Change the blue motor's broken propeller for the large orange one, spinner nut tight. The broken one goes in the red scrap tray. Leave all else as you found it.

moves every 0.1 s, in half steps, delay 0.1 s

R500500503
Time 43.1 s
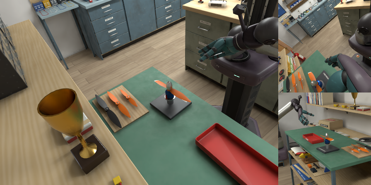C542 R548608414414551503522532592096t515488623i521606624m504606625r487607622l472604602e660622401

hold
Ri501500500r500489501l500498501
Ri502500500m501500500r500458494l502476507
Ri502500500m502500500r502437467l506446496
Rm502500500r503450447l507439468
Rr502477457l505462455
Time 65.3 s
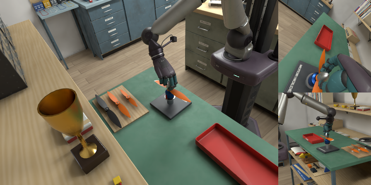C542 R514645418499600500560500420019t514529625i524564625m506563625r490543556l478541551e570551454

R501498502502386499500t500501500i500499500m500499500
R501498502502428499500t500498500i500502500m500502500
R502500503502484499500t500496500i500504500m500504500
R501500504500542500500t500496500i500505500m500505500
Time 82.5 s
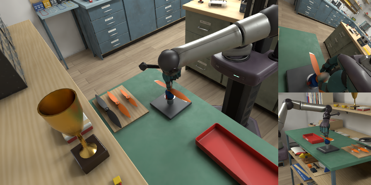C542 R514644418500600500516500599020t515529624i523563625m506564625r490540564l479539557e598576402

R502500503498454501500
R501500502499418498500t500511497i499494498r500500497l500500498e567460524
R500498503500388500500t500513496i499493497m500493497r500501497l500500498
R500498503500368500500t500514495i499492497m499492497l500500498
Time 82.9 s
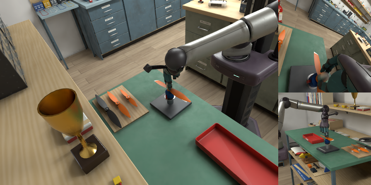C542 R514644418500600499480501598020t516529624i523563625m506564625r490540560l479539554e607571406

R502498503501358502500r500501497l500501498
R502498503501354502500i499493498
R502500503501354502500t500515496m500493498r500501498l500501499
R502500503501360502500
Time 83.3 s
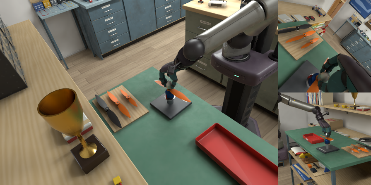C542 R514644418501600500416501554019t516528624i523562625m505563625r490541557l478541552e616554424

R502500503500368500500
R502500503498384501500t499515496r499501499l500501499
R502500503498406501500
R502500503498426504500
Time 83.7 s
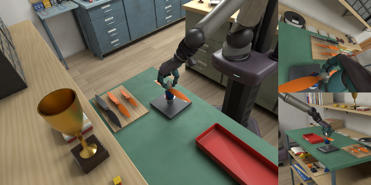C542 R514644417501600500401501490019t516528624i523562625m506563625r490542556l478542551e608542450

R502500503500436503500
R501500504498440501500
R501500504498440501500
R501500504498440501500t498515496r500501500
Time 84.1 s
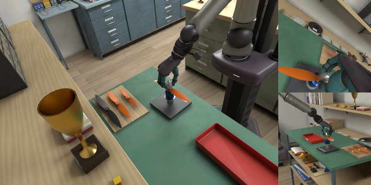C542 R514644417501600500408501460019t516528624i523562625m506563625r489542556l478542551e604540459

R501500504498438501500
R501500504498438501500
R500500503498436501500
R500500503498420501500
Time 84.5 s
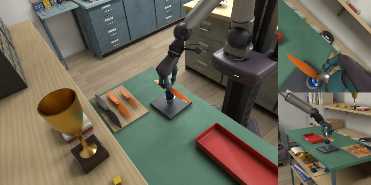C542 R514644418500600501427501432019t515529624i523562625m506563625r490543556l478542551e599540464

R498500504498398501500e435514487
R498498504497378500500
R498498504497364500500
R498498504497358500500
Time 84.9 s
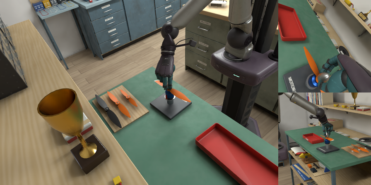C542 R514644418500600501484501401019t515528624i523562625m506563625r490543556l478542551e586543462

R498498504499354498500
R498496504499354498500
R497494502499354498500
R497494502499366498500
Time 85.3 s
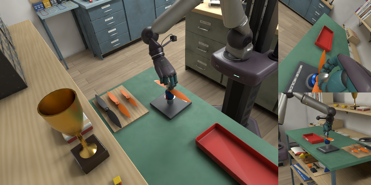C542 R514644418499600500561501421020t515528624i523562625m506563625r490543556l478542551e569550459

R498492501499388498500e442542464
R498494501499420498500
R498494501500454500500
hold
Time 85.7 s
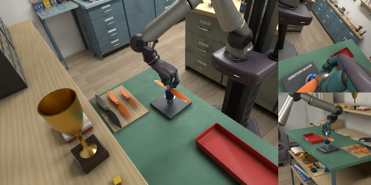C542 R514643418500600499591500459019t515529624i523562625m506564625r490543556l478542551e562555455

hold
hold
hold
R500476490500506500500
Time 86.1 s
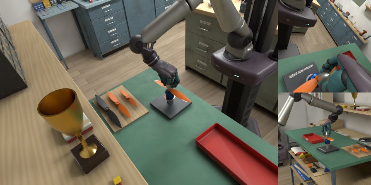C542 R514643418500600500593500464019t515529624i523562625m506564626r490543556l478542551e561556454

R498456474500514500500t498514496m500492496
R492458438500536500500
R490480405500558500500t499511497i500495499
R487504384500574500500t501509498i500497500m500493498
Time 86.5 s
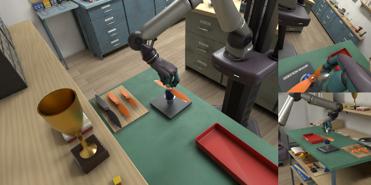C542 R513638410500600500587500450019t512529624i523562625m506564625r490543556l478542551e562556453

R487522381500582500500t502511497i500496499m500493497
R488548396498582501500t502513497m500492497
R491578416498582501500t502515496i499494498m500491496
R494606446498574501500i499495498
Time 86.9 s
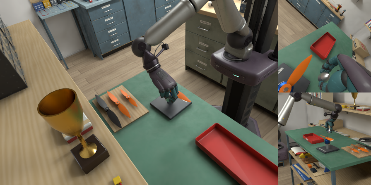C542 R511644392500600501556500417019t513529624i524562625m506564625r490543556l478542551e563556448

R498622474498566501500t502516495i499493498m499489496e493514480
R500622493498554501500t503516495e487516483
R501610502498544501500
R501586504498532501500
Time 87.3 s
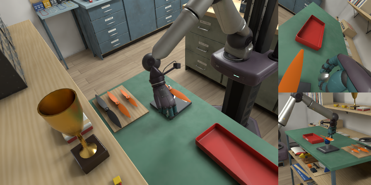C542 R510661388501600500529500404019t514529624i524561625m506564625r490543556l478542551e562558446

R501564504498522501500
R501544504
R501534504501506502500t501514497i498494499m500491497
R502532503t501512497m500493497
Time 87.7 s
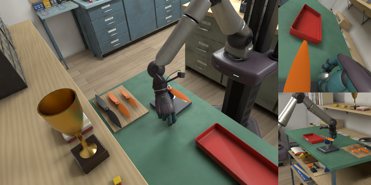C542 R510670388500600500516500401019t515529623i524562625m506564625r490543556l478542551e560560445

Rt502513497m500492497
R504530502499500498500t502515496i499492497m500491496
R504530502t502516496i499491497m500490496
hold
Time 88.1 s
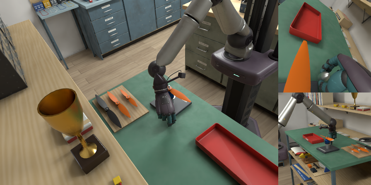C542 R510670388499600501516501401019t515530623i524562625m506564626r490543556l478542551e560560444

hold
R502506499
R498486491
R487484467
R477488447
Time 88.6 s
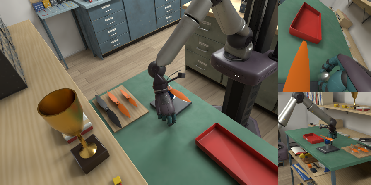C542 R510670387500600501516501401019t515529624i524562625m506564625r490543556l478542551e560560444

R479504453t501512497i499495498m500493497
R487520470m500493498
R493528488
R498526497
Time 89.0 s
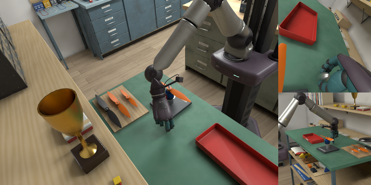C542 R506671380500600500516500401019t515529624i524562625m506564625r490543556l478542551e558564441

R500518500
hold
hold
hold
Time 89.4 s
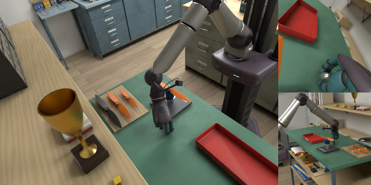C542 R506674379500600500516500401019t515529624i524562625m506564626r490543556l478542551e556565440

Rt500506499i499498500m500497499
Rt500501500i500500501m500500501
Rt500498500i500502500m500502500
Rt500496500i500504500m500504500
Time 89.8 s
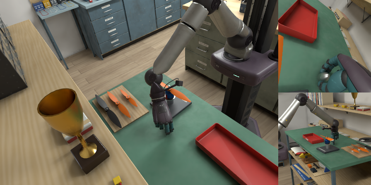C542 R506674379500600500516500401021t515527624i524563626m506564626r490543556l478542551e556565440

Rt500493500i500509499m500510499r500499502l500499501
Rm500510499r500500504l501497503
Rt500497500m500508499r500499503l500499504
Rm500501500r500498506l501499503
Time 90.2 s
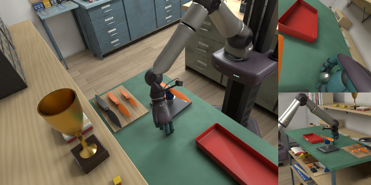C542 R506674379500600500516500401037t515521624i524571625m506574625r490542559l478540553e556566440

Rm500498500l500501504
R501496502r500500503l501499504
R501482502r500500502l501499504
R501454502r500500502e523482500
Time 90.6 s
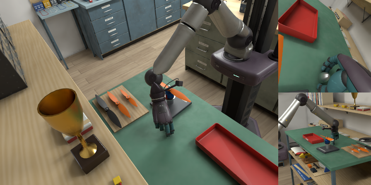C542 R506674379500600500516500401037t515521624i524572625m506573625r490541564l478539558e556565441

R500422503498508497500t500503500m500499500e535468509
R500392503491524489500t501508499i499498500m500497499r500500499l500501499e546456520
R498376507487542483500t500503500i499500500m500499500r500500501l500501500
R499368511482554476500t501508498i499496499m500496499r500500499l500500499
